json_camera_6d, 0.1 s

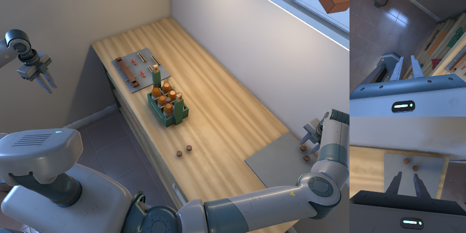R 615 141 1009, 11 49 87, 47 74 -48, 42. L -579 -132 1019, 0 56 83, 35 -78 52, 24. Base. Camera 1034, 0 -56 -83
{"right": {"position": [0.615, 0.141, 1.009], "rotation": [0.874, -0.463, 0.146, 0.472, 0.740, -0.478], "gripper": 0.042}, "left": {"position": [-0.579, -0.132, 1.019], "rotation": [-0.937, -0.292, 0.192, 0.349, -0.778, 0.522], "gripper": 0.024}, "base": [0.000, 0.000, 0.000]}

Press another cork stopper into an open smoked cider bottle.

{"right": {"position": [0.650, 0.174, 1.024], "rotation": [0.842, -0.515, 0.163, 0.525, 0.711, -0.468], "gripper": 0.042}, "left": {"position": [-0.579, -0.132, 1.019], "rotation": [-0.937, -0.291, 0.192, 0.349, -0.778, 0.522], "gripper": 0.024}, "base": [0.000, 0.000, 0.000]}
